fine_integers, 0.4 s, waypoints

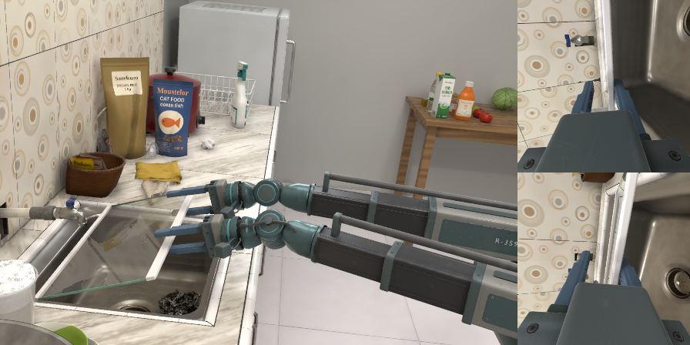R 888 -308 883, 96 -10 -28, -28 -2 -96, 39. L 871 -109 883, 96 -9 -28, -28 -2 -96, 29. Camera 650 937 1453, 3 -94 -35, -99 -6 9
88759,-30804,88311,-13963,14726,-11578,3897,87067,-10896,88299,-14003,14667,-11490,2858

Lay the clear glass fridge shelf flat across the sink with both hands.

88736,-30810,88504,-13908,14672,-11627,7771,87061,-10875,88506,-13950,14585,-11551,7836
